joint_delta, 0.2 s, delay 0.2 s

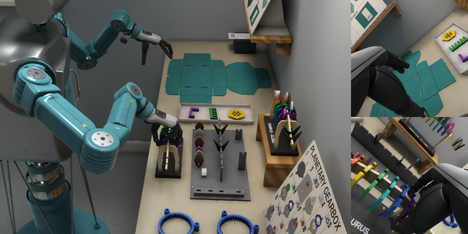R joints 75 52 -80 133 30 -91 87, 471 -197 121, 10 -1 -99, 98 -15 10, 36, tips 15 11 124, 15 79 125, 6 45 63. L joints 24 39 3 137 33 -96 26, 471 308 187, 21 0 -98, -98 0 -21, 96, tips 15 12 123, 21 -106 124, 4 -106 125. Torso joints 278. Base. Camera 360 -1424 1013, 9 84 -54, 99 -11 0

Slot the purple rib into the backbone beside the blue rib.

R499500500499500501500503t500499500i500502500m500500500 L501500499500500500500500
